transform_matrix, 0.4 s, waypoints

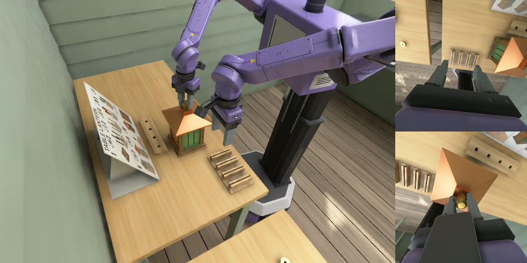R 523 13 232, 0 0 -100, 66 -75 0, 29. L 479 267 302, 0 0 -100, 14 -99 0, 60. Base. Camera 708 697 806, -23 -66 -72, -95 31 2
right matrix: 0.749 0.663 0.003 0.523 0.663 -0.749 0.003 0.013 0.004 -0.001 -1.000 0.232; gripper: 0.029
left matrix: 0.990 0.138 0.000 0.479 0.138 -0.990 0.001 0.267 0.000 -0.001 -1.000 0.302; gripper: 0.060
base: 0.000 0.000 0.000

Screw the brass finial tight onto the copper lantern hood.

right matrix: 0.782 0.623 -0.001 0.523 0.623 -0.782 0.000 0.012 -0.001 -0.001 -1.000 0.232; gripper: 0.025
left matrix: 0.989 0.148 0.001 0.479 0.148 -0.989 -0.002 0.267 0.001 0.002 -1.000 0.302
base: 0.001 0.000 0.000
